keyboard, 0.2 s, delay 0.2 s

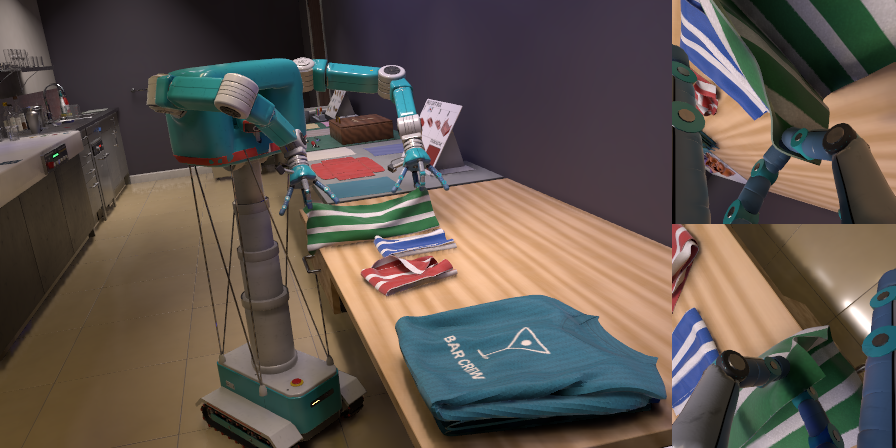R -122 441 1671, 18 79 -59, -12 61 78, 0, tips 0 -4 119, 83 0 119, 0 4 120, -79 0 121. L 207 439 1736, 4 78 -62, -17 62 77, 0, tips 0 8 120, 83 0 119, 0 -2 117, -76 0 122. Base. Camera 1357, -3 29 96, 99 11 0

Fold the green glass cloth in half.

-
